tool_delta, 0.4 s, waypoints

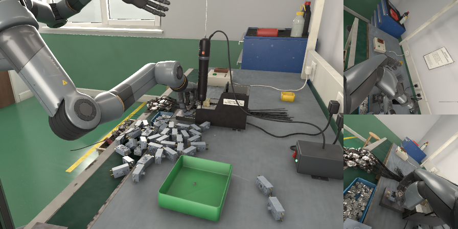R 58 380 970, 13 98 18, 51 -22 83, 18, tips 17 31 124, 25 66 125, 6 65 124, -14 42 56. L -53 0 1088, 77 18 -62, -52 -39 -76, 96, tips 17 13 122, 29 -106 123, 6 -107 125, -18 -107 121. Camera 431, 0 39 92, 100 0 0

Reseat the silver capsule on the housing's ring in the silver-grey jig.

R499498502500500500485t501512497i500494499m500494498r500500500 L500500500
